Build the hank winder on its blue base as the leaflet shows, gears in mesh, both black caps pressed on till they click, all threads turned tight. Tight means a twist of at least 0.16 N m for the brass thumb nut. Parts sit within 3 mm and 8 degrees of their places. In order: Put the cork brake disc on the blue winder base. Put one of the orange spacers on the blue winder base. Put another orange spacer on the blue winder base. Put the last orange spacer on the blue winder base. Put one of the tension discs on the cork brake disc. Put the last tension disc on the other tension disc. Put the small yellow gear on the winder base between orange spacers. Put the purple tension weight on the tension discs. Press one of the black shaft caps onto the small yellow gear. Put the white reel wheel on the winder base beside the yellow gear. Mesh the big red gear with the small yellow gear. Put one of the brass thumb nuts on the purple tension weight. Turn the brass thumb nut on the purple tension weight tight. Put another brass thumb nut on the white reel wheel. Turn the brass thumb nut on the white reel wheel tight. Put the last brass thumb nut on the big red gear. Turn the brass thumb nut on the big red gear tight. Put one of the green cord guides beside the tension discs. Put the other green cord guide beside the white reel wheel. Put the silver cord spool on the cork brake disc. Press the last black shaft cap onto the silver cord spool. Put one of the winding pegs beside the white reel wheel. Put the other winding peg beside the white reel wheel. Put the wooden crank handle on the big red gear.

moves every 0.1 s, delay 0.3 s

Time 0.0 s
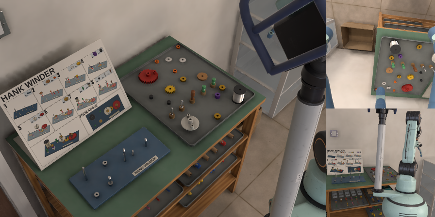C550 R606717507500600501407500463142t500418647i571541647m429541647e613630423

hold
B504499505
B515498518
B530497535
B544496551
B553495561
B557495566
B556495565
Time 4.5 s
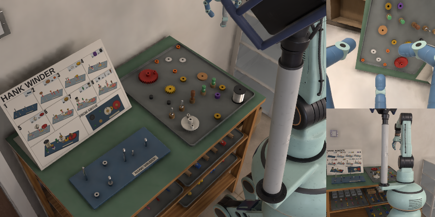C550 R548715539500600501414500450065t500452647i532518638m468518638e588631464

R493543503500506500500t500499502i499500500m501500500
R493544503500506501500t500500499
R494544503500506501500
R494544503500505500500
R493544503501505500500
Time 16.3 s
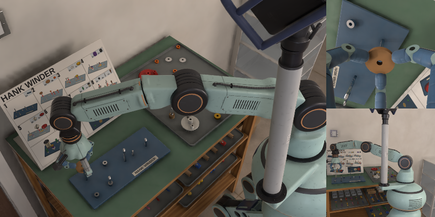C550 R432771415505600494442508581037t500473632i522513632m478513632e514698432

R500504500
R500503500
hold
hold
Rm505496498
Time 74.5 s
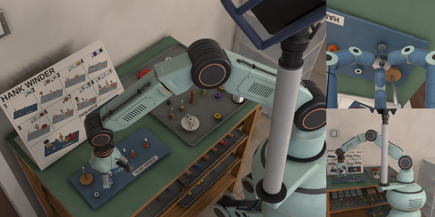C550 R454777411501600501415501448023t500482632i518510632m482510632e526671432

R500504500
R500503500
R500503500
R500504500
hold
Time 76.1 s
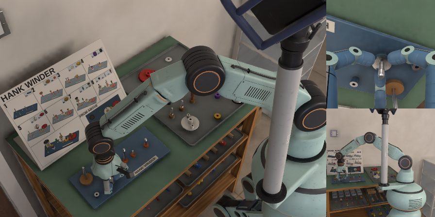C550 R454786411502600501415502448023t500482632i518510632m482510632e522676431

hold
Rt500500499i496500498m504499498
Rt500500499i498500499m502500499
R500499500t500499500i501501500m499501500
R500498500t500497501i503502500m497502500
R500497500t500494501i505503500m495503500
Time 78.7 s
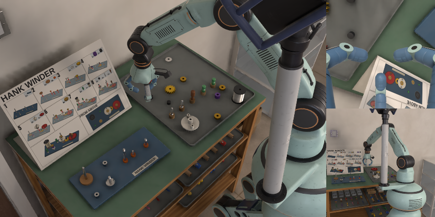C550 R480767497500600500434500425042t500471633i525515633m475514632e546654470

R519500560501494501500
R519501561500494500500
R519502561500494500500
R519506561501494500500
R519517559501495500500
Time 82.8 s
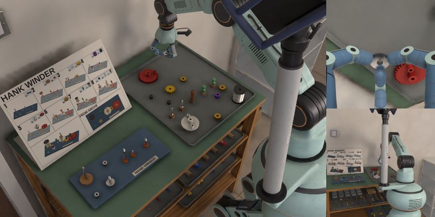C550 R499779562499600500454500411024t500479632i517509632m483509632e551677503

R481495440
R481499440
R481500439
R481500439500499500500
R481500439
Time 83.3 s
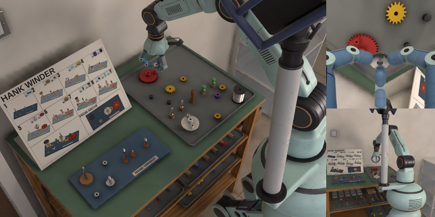C550 R488766527500600500455500411024t500479632i517509632m483509632e550659485

R480500440
R480500440499499500500
R481500440
R481500440
R481500441
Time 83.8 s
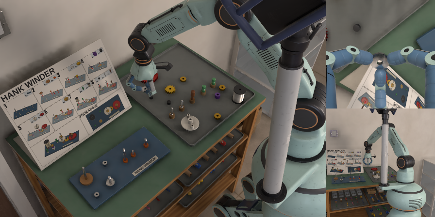C550 R479766497500600501456501410024t500479632i517509632m483509632e546654471

R480500440
R481500440499499500500
R481501440
R480500440
R481500440
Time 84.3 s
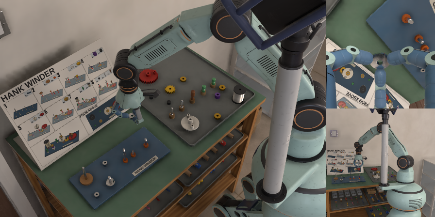C550 R468766461500600501457501410024t500479632i517509632m483509632e541654457

R481501441
R481502440500499501500
R483509447
R486520457
R491526473499500500500
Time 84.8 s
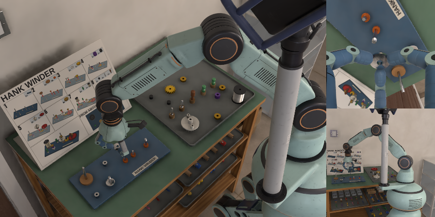C550 R458766428500600500457501410024t500479632i517509632m483509632e533659443

R495523487
R498514496
R500506499i495496497m506496496
hold
hold
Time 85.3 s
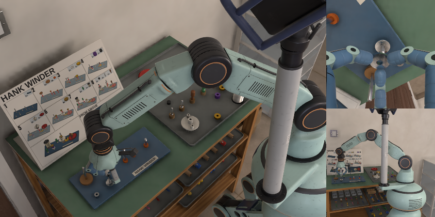C550 R453775411501600500458501409024t500479632i517509632m483509632e526670432

hold
hold
R500500498
R499501497
R499502498
R500502499
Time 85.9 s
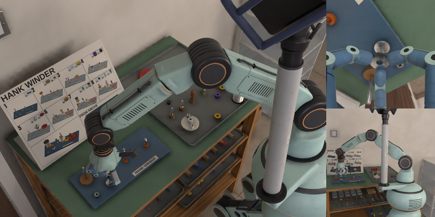C550 R453777411500600500458500409024t500479632i517509632m483509632e526671432

R500503500
R500504500
R500504500
R500504500
R500504500
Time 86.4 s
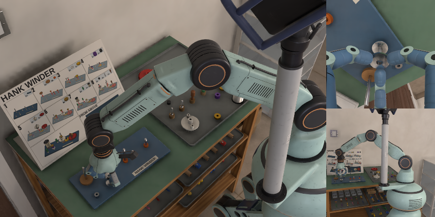C550 R453778410500600500458500409024t500479632i517509632m483509632e525671431

hold
hold
hold
R501507500
R500513500
R500516500
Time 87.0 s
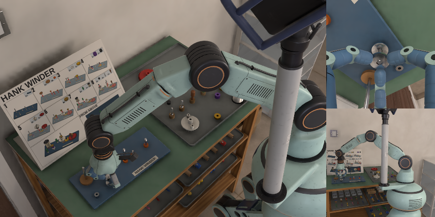C550 R453780410500600500458500409024t500479632i517509632m483509632e525672431

R500514500
R500509500
hold
hold
R500500500i496497498m504497497
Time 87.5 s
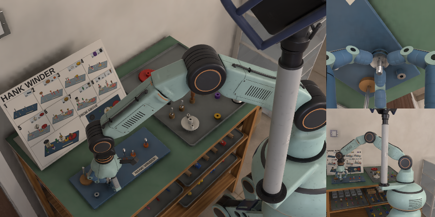C550 R453786410500600500458500409024t500479632i517509632m483509632e523675431

Rt500501499i499499499m502499499
R500499500t500499500i501501500m499501500
R500497500t500496500i503502500m497502500
R500493500t500494500i505503500m495503500
R500488500i505503500m494503500
R500480500m496503501
R500475500i502502501
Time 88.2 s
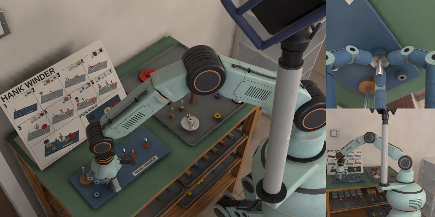C550 R453786410500600500458500409026t500477632i518510632m483509632e523676431

R500479500t500500501
R500485500
R500492500
hold
hold
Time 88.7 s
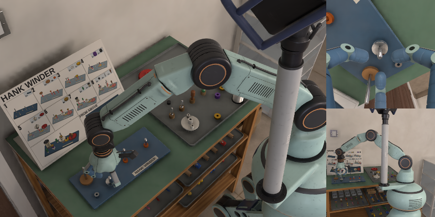C550 R453776410500600500458500409037t500472632i523513632m477513632e526670431

hold
Rt500498502i502501502m498501502
Rt500487509i512507510m488507510
Rt500467515i530517515m470517515
Rt500456512i539523512m461523512
Rt500460504i535520504m465520504
Ri521512498m478513498
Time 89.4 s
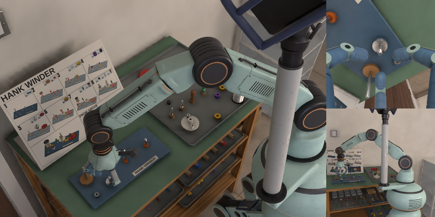C550 R453774410500600500458500409045t500469636i526515636m474515636e526669432

Rt500490498m490506498
hold
hold
R500492501t500512500i490494500m511494500
R501483503i489494500
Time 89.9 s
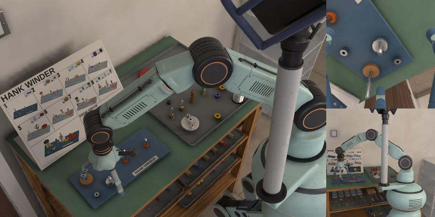C550 R453774410500600500458500409142t500419647i569540647m430541647e526670431

R505480511t500511500i490494500m509494500
R511482522t500506499i491494499m509495499
R516489535t500505500i490494500m510494500
R520496545t500505500i490494500m510494500
R523500549t500506500i489494500m510494500
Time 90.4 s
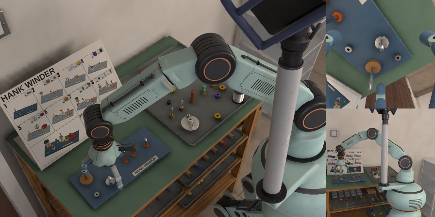C550 R454768412500600500458500409123t500430647i560534647m439535647e529666433

R524500550t500507499i489494500m510494500
R524500551t500508499i489494500m510494500
R524500551t500509500i489494500m510494500
R524500551500501499500t500509500i490494500m510494500
R524499552t500509500i496498500m509495500
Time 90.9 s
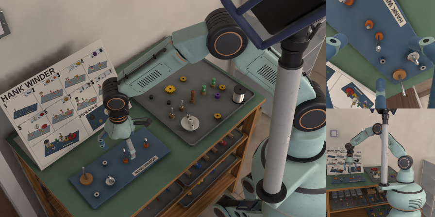C550 R465766436500600500458500409094t500440647i544525646m454526647e537656445

R523499551t500510500i496498500m505498500
R523500551501500500500t500512500m503498500
R524500551t500502500i496498499m504498499
R524500552t500510498i484491495m516491495
R524500551t500503499i496498499m504498499
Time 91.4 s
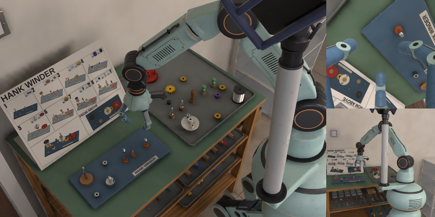C550 R477766464500600499457499410066t500454646i533519647m467519647e546650458

R524500551t500515497i487492496m513492496
R523500551500501500500t500500501i508504502m492504502
R523502551i508505502
R523511550i510506503m490506503
R523521549501501499500
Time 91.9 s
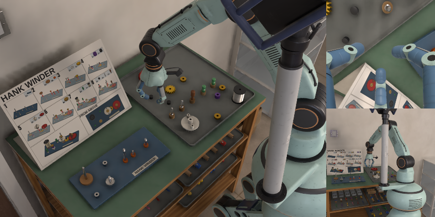C550 R490766492500600500457499410042t500466645i523513644m477513644e553648469

R519532541
R513538531
R507532517
R503521506
R501510501
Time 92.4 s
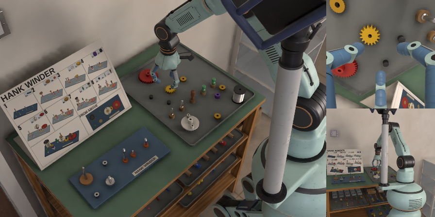C550 R501774518500600499456499410055t500464646i531518647m469518647e554653482

hold
hold
hold
R499506499
R499512499
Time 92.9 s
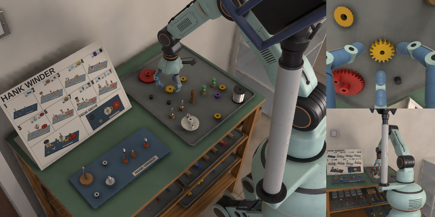C550 R503784523500600500456500410056t500464646i531518647m469518647e551659487

R500514500
R500512500
R500507500
hold
hold
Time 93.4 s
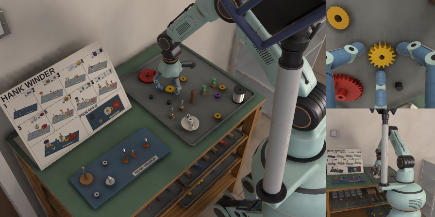C550 R503789523500600500456500410056t500464646i531518647m469518647e550661488

Rt500504500i496497500m504498500
hold
Rt500504500i496497500
Rt500504500i496498500m504497500
Rt500504500i496498500m505497500
Rt500504500i495498500m501499500
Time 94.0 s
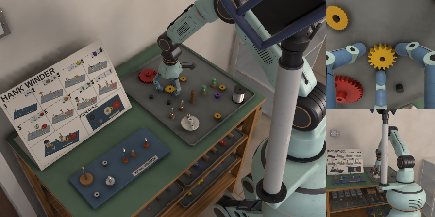C550 R503790523500600500456500410051t500467646i528516647m470518647e549662488

Rt500504500i495498500
Rt500504500i495497500
Rt500504500i496497500
Rt500502499i497498498m505497498
Rt500505498i493495496m510494497
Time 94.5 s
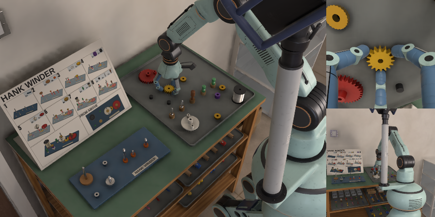C550 R503790523500600500456500410043t500473646i523513647m470517647e549662488

Rt500508497i489493495m513492496
R500496500t500508497m512493497
R500488499m511494497
R497475492t500507498i492494497m508496498
R492462480t500505498i493495497m506498498
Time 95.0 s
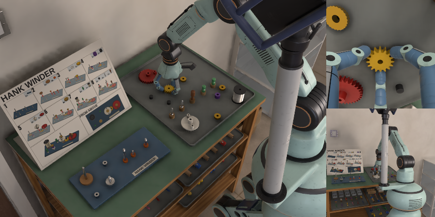C550 R503790523500600500456500410039t500474646i521513646m472516646e549662488

R486461465
R479471451500501500500t500506498m507497498
R475483442i491494496m508495497
R474493439499501500500t500508497i490494495m509495497
R474498438499502500500i490493495m510494497
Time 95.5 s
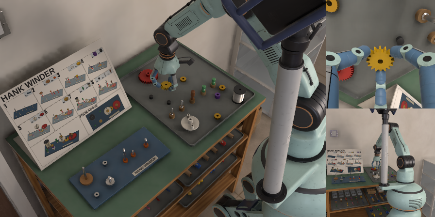C550 R499774512500600500456500410039t500474646i521512646m473516646e553653480

R474500438m510495497
R474500438500501500500
R473500437
R474501438499501500500
R475501439
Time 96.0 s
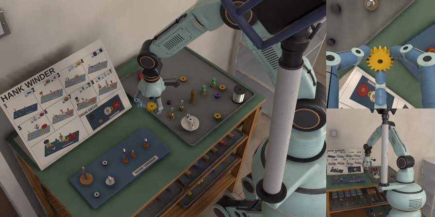C550 R485771478500600501453501412038t500474646i521512646m473515646e549649465

R477504445499501500500
R481511456499501501500
R488516472
R494518486
R498513496
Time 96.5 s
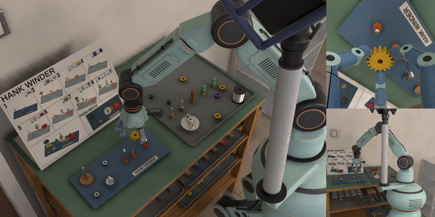C550 R473772446501600501452501412038t500474646i521512646m473516646e540653451

R500506499
hold
hold
hold
R500501500500498500500
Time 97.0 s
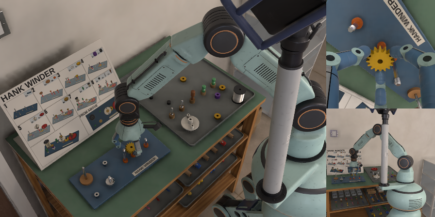C550 R470778441500600500451500413038t500474646i521512646m473516646e535658448

R501502500500495500500
R502502499500493500500
R502502499500493500500
R501501500500494500500
R501501500500496500500
R501502500500498500500
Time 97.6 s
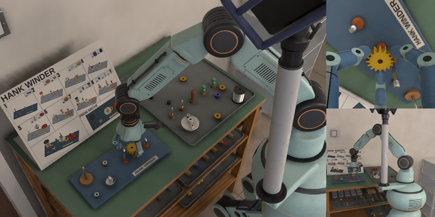C550 R471779441500600500456500410038t500474646i521512646m473516646e535658448

R500503500500499500500
R500504500
R500504500
R500504500
R500505500t500509497i491492496m509495498
